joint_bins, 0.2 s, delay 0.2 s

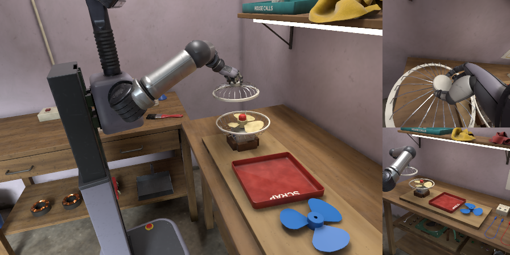R joints 119 8 65 83 74 72 -44, 605 71 222, 35 33 -87, 68 -73 -1, 23, tips 12 19 104, 12 72 104, 5 38 53, -9 36 47. Torso joints 736. Camera -14 -981 588, 30 85 -44, 92 -38 -9

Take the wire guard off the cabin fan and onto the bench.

112 128 119 128 108 113 135 25 128 128 128 128 128 128 128 128 128 128 128 128 128
